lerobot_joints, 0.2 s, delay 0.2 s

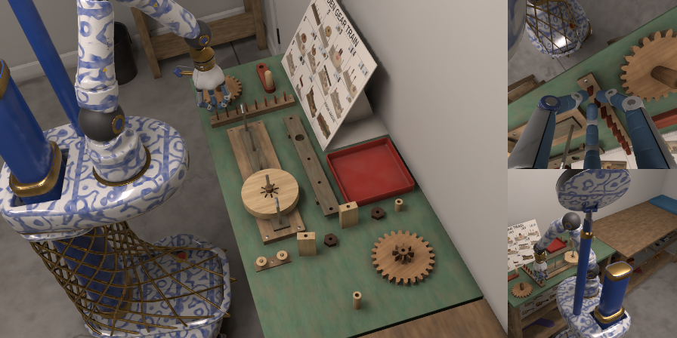R joints -59 17 -22 132 11 33 -13, 317 204 910, 0 -1 -100, 75 66 0, 14, tips 0 -15 146, 13 8 146, -13 7 146. Torso joints 543. Base. Camera 488 -1097 2092, -5 66 -75, 99 -8 -13
{"j1.pos": -58.8, "j2.pos": 17.0, "j3.pos": -22.0, "j4.pos": 132.2, "j5.pos": 11.0, "j6.pos": 32.6, "j7.pos": -12.7, "grip.pos": 10, "thumb_x.pos": 0.0, "thumb_y.pos": -15.2, "thumb_z.pos": 146.4, "index_x.pos": 12.8, "index_y.pos": 7.6, "index_z.pos": 146.5, "middle_x.pos": -12.7, "middle_y.pos": 7.1, "middle_z.pos": 146.4, "t1.pos": 543.0, "forward.pos": 0.0, "left.pos": 0.0, "turn_left.pos": 0.0}

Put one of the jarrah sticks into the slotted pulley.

{"j1.pos": -57.3, "j2.pos": 19.4, "j3.pos": -20.5, "j4.pos": 133.5, "j5.pos": 13.6, "j6.pos": 28.6, "j7.pos": -14.2, "grip.pos": 10, "thumb_x.pos": 0.0, "thumb_y.pos": -15.1, "thumb_z.pos": 146.2, "index_x.pos": 13.1, "index_y.pos": 7.0, "index_z.pos": 146.7, "middle_x.pos": -12.9, "middle_y.pos": 7.3, "middle_z.pos": 146.5, "t1.pos": 543.0, "forward.pos": 0.0, "left.pos": 0.0, "turn_left.pos": 0.0}
